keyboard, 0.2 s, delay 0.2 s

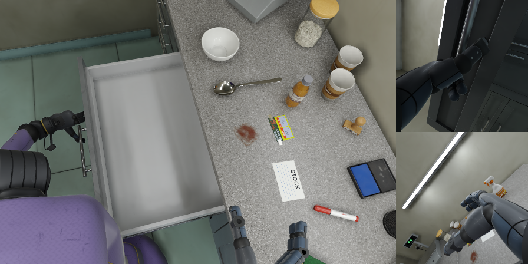R 138 460 55, 21 9 97, 96 15 -22, 83, tips 17 -11 104, 26 92 107, 7 92 107. L -358 1060 515, 52 57 64, -75 67 1, 0, tips 98 -41 46, 26 -23 78, 7 -23 78. Camera 1837, 7 91 40, 100 -7 0

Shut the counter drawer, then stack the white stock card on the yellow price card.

L> d29 f1 w8 j1 index 0 -3 2
